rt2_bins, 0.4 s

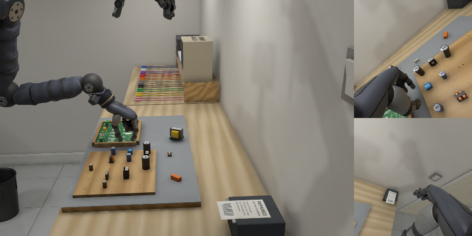R 591 12 528, 0 0 -100, 100 0 0, 96, tips 15 -12 123, 21 106 124, 4 106 125, -13 107 122, -28 104 102. L 371 380 74, 1 0 -100, -95 -32 -1, 15, tips 15 -26 124, 15 -68 125, 6 -44 74, -10 -40 66, -21 -39 59. Camera 878 -752 585, -26 91 -34, 96 27 -2

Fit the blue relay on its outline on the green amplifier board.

0 128 128 128 128 128 128 0 128 128 128 128 128 128 128 128 128 128 128 128 128 128 128 143 110 124 128 128 128 216 128 128 128 128 128 128 128 128 128 128 128 128 128 128 128
